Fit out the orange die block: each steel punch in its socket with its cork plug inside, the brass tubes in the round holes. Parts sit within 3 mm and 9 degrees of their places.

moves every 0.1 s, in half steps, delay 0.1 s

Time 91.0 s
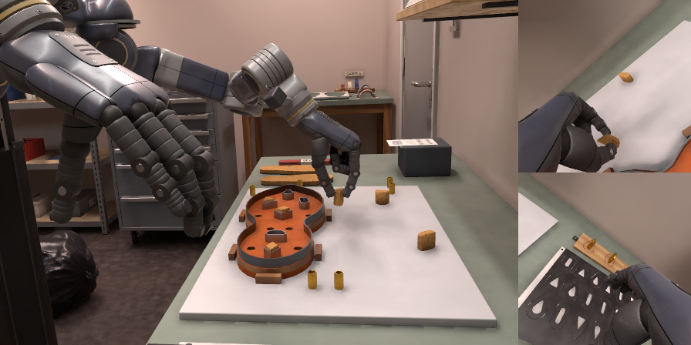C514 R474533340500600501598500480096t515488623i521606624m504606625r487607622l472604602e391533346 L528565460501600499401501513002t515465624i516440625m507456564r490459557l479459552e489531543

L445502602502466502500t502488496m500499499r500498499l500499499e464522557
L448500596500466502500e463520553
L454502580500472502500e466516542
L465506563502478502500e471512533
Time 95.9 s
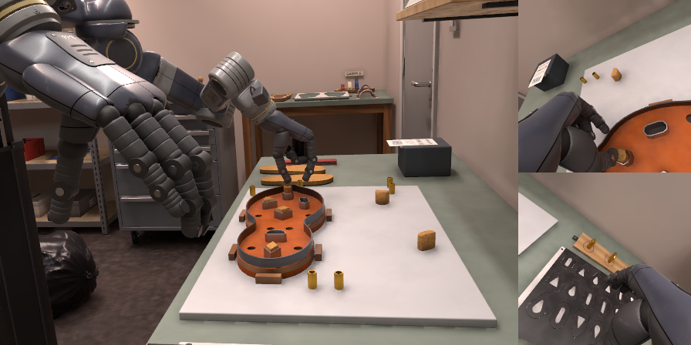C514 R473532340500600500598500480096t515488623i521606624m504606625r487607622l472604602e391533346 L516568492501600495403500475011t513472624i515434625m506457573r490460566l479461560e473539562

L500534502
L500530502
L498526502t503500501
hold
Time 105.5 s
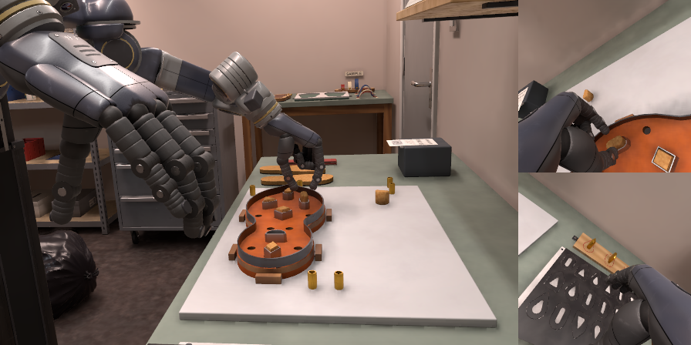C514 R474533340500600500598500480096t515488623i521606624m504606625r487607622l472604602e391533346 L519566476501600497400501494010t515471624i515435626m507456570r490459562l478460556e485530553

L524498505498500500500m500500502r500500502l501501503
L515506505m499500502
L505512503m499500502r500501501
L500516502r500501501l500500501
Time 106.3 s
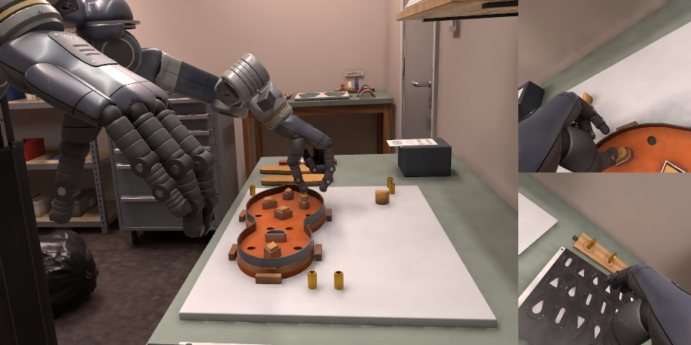C514 R474532340500600500598500480096t515488623i521606624m504606625r487607622l472604602e391533346 L523568476501600495400501494010t515471624i515435626m506456574r490460566l479461560e483533554

L501532504
L501530504t500500501
L499526504
Le497504503
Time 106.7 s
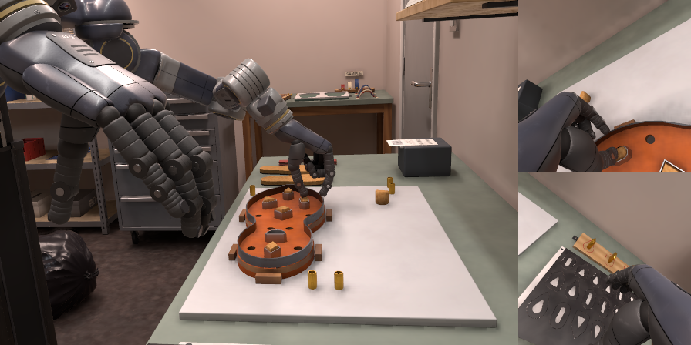C514 R473532340500600500598500480096t515488623i521606624m504606625r487607622l472604602e392533346 L523571476501600494400500494010t515470624i515435626m506456574r490459566l479461560e482534554

L500528502
Lt501502501
hold
L501524504
L501512504502500500500
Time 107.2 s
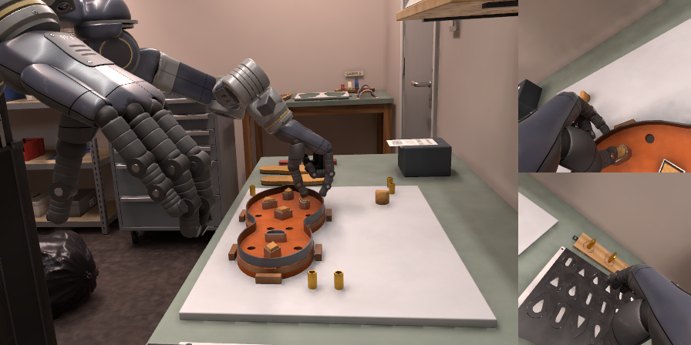C514 R473533340500600500598500480096t515488623i521606624m504606625r487607622l472604602e392533346 L523571476500600494400500494009t515470624i515435626m506456574r490459566l479461560e482533554

L500498502502498500500t501502501
L507488505502492498500
L518482508502482498500
L536482514502464500500t500499500e522486470
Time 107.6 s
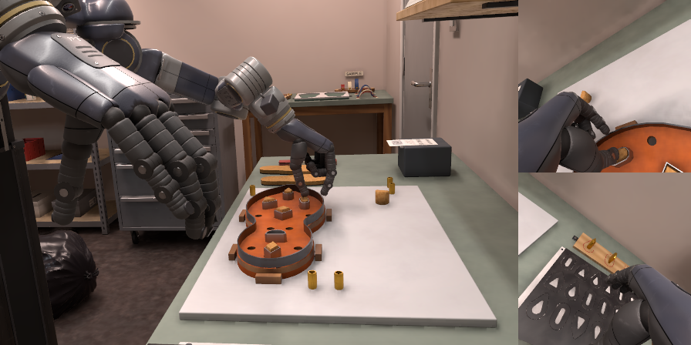C514 R474533340499600501598501480096t515488623i521606624m504606625r487607622l472604602e392533346 L525569476500600495401499490011t516472625i515435626m506456574r490459566l479461560e484532552

L555488518502448500500t500502500i500498500e531482454
L573496523504436499500e532486444
L583500524504428501500e533488429
L583500524502428502500e530484426
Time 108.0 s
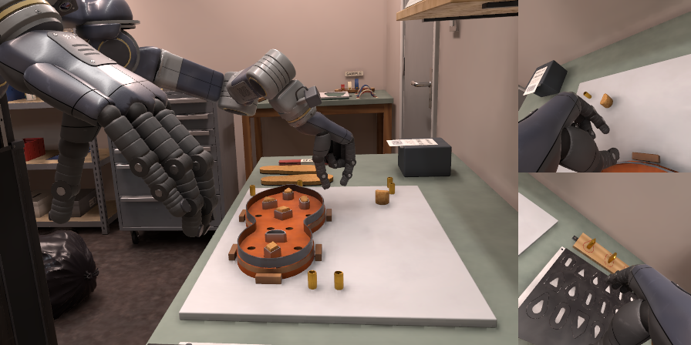C514 R474533340500600500598500480096t515488623i521606624m504606625r487607622l472604602e391533346 L539567481501600498413500450013t515473625i515434626m506456575r490459566l479461560e491529540

L577500524502432500500e526482424
L564504522502442500500e521480430
L549510518502454502500
L530516514502472500500
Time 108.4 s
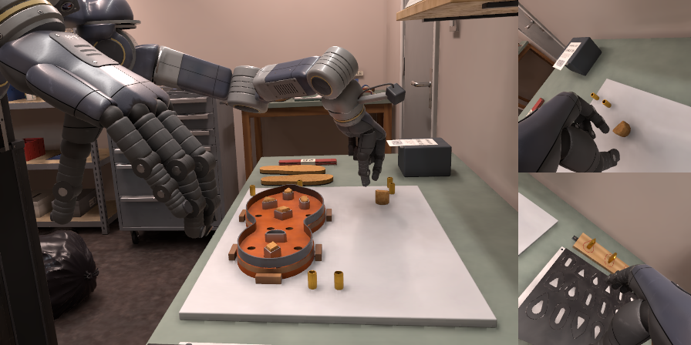C514 R474533340500600500598500480096t515488623i521606624m504606625r487607622l472604602e391533346 L555568485500600499447500415014t515474625i515434626m506456575r490459566l479461560e496525525

L512522508500488498500
L503516505
L499504504500500500500
hold
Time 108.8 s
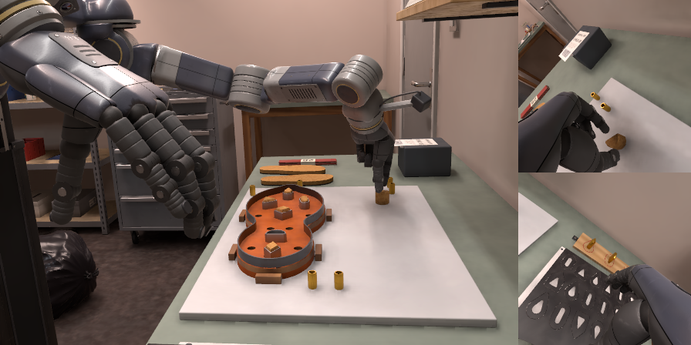C514 R474533340500600500598500480096t515488623i521606624m504606625r487607622l472604602e391533346 L558572486500600500455500411014t515474625i515434626m506456575r490459566l479461560e496526523

L498500500
hold
L498508502
L498514502500502500500
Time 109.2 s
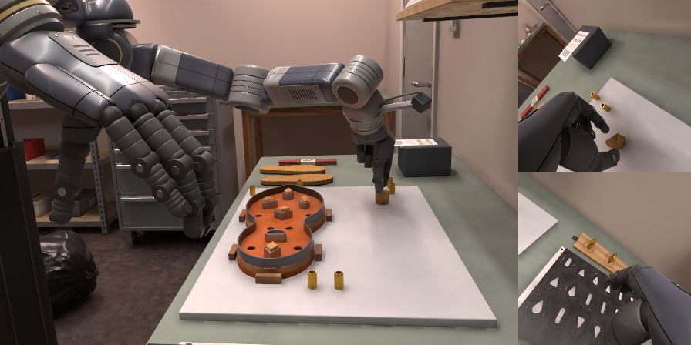C514 R474533340500600500598500480096t515488623i521606624m504606625r487607622l472604602e391533346 L558572486500600500455500411014t515474625i515434626m506456575r490459566l479461560e496526523

L498516502
L498512502t500493499i500505500
L497508503t500492499i500506500
L497504503i500506500
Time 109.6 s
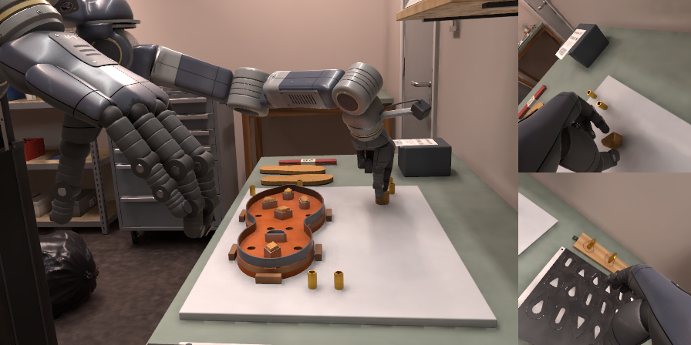C514 R474533340500600500598500480096t515488623i521606624m504606625r487607622l472604602e391533346 L558575486500600500454500411010t516471625i516435626m506456575r490459566l479461560e495528523

L498502502t499495500i500506500
Lt499500500i500503499
Lt500495498i501507497m500501498r500500499l500500499
Lt501491497i502510496m500500497r500500497l501500497
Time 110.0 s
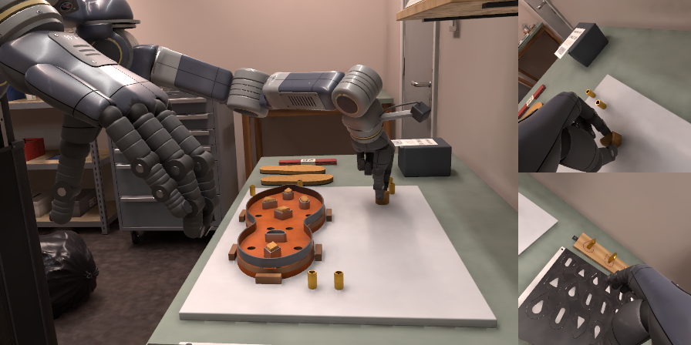C514 R474533340500600500598500480096t515488623i521606624m504606625r487607622l472604602e391533346 L558576486500600500454500411005t515468625i515440626m506456575r490459566l479461560e495528523

L498496502t502488496i502510497
L498482502m500500497r500500497
L497466503m500500497r500500497l501500497
L494456499500506500500m500500497
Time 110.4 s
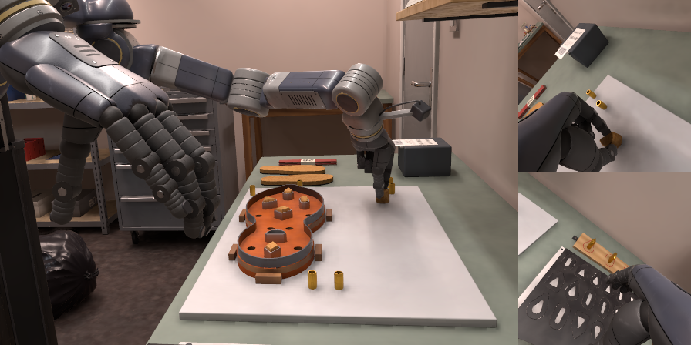C514 R474533340500600501598500480096t515488623i521606624m504606625r487607622l472604602e391533346 L558573486500600500454500411003t515466624i516440625m506456571r490459563l479461557e495526523

L488454494500514500500i501511496m500500497r500500497e505480513
L477466481500532500500m500500497r500500497l500500498e501488524
L465482471500550500500e496502536
L455494463500564500500m500500497r500499497l500499498e491510541
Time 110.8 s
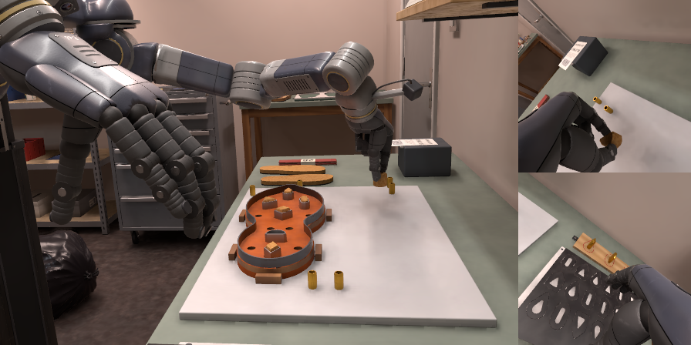C514 R474533340500600501598500480096t515488623i521606624m504606625r487607622l472604602e391533346 L554565483500600500439500421003t515467624i516441625m506456567r490460559l479461554e496524529

L450498458498572500500e488510546
L449500456498574500500e487508544
L449500456500574500500i502510497m500500497r499499499l500499499e486508540
L447498455500576500500e486506538
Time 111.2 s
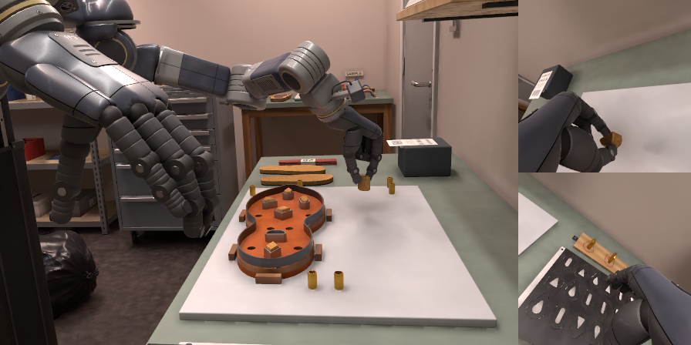C514 R474533340500600501598500480096t515488623i521606624m504606625r487607622l472604602e391533346 L544565473500600500407500464003t515467624i516441625m506456565r490459557l479460552e493526538

L447498455498576500500e486504536
L449500454498576500500m500499499r500499499l500499499e487504532
L449500456500576502500e488502529
L447498456500576502500e490502521
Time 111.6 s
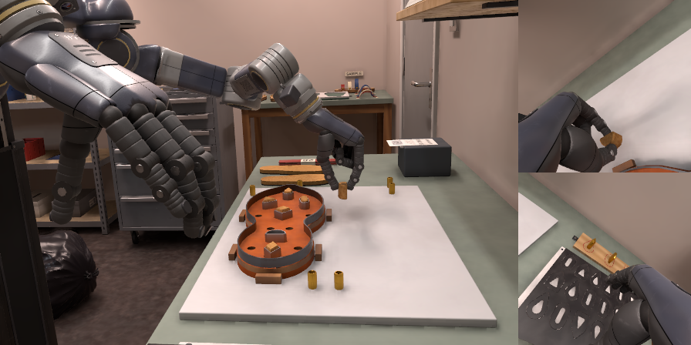C514 R474533340500600501598500480096t515488623i521606624m504606625r487607622l472604602e391533346 L532565462500600500403500523004t515466624i516440625m506455562r490458556l478459551e490527546

L449498454498574500500e493500516
L449500454498574500500e498496509
L449500456498576500500
L449500456500576500500
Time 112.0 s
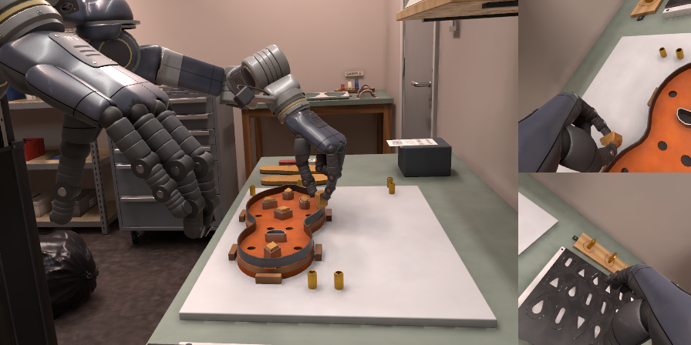C514 R474533340500600501598500480096t515488623i521606624m504606625r487607622l472604602e391533346 L521565452500600500431500572004t515466624i516440625m506455562r490458556l478458551e489526548

L449498456500576500500
L452498458498572500500
L454500459498568500500
L460502466500558500500e514498462
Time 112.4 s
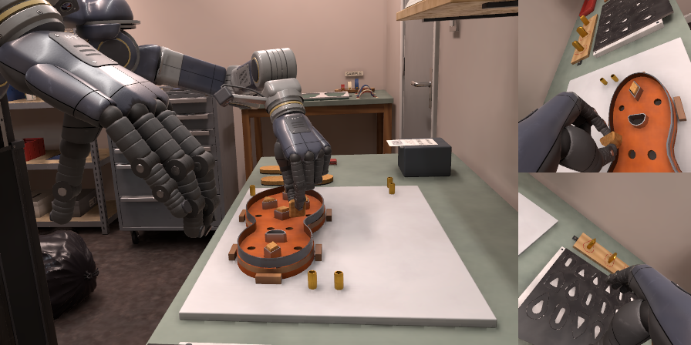C514 R474533340500600500598500480096t515488623i521606624m504606625r487607622l472604602e391533346 L510565442500600500480500598004t515466624i516440625m506455562r490458556l478458551e491527541

L468504474500546500500
L478508484500534500500t503490497r500499500
L486510491498522500500
L491506496498510500500
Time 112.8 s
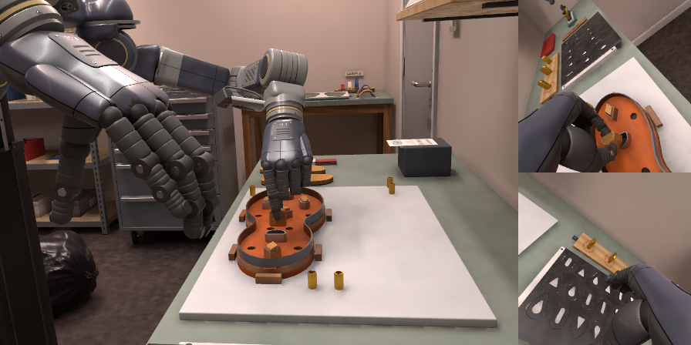C514 R474533340500600501598500480096t515488623i521606624m504606625r487607622l472604602e391533346 L504566436500600500512500599004t516466624i516440625m506455562r490457556l478458551e493528536

L496500501
hold
hold
hold
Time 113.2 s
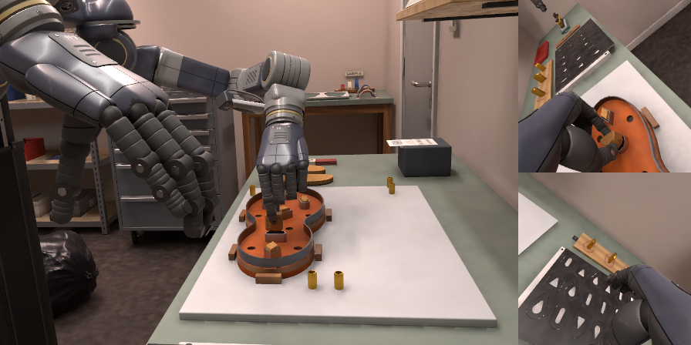C514 R474533340500600500598500480096t515488623i521606624m504606625r487607622l472604602e391533346 L503567435500600500515500599004t517467624i516440625m506455562r490457556l478458551e493528535

L501500504497500495500t501486496i502513495m500500501
L501500504494502491500t502476491i504523490m500501502r500501501l500500501
L498500502495502495500t503469486i505530485
L498502502i506530485m500500501
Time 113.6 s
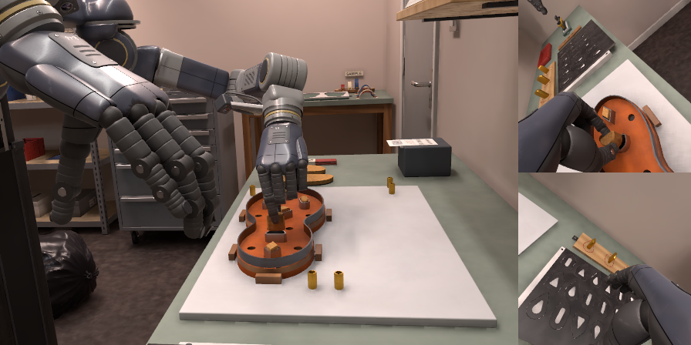C514 R474533340500600500598500480096t515488623i521606624m504606625r487607622l472604602e391533346 L504567435504600497516503599002t517466624i516441625m506456564r490458557l478458551e492529537

L498504502t503469485i506531484m500499499r500499499
L498506502l500500499
L498508502
L498508502
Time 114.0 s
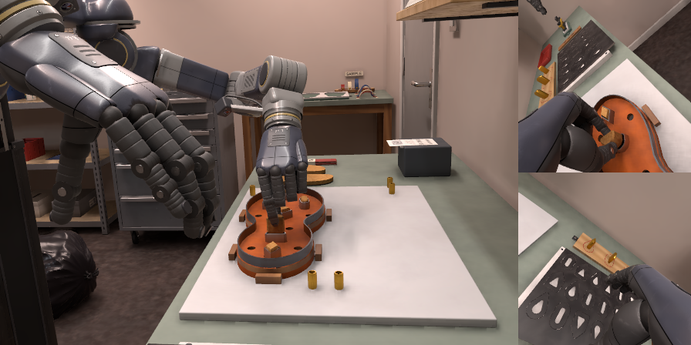C514 R474533340500600501598500480096t515488623i521606624m504606625r487607622l472604602e391533346 L504569435504600496516503599002t517465624i516441625m506455563r490457556l478458551e492530537

L498508502
L498510502
L498512502
L498512502
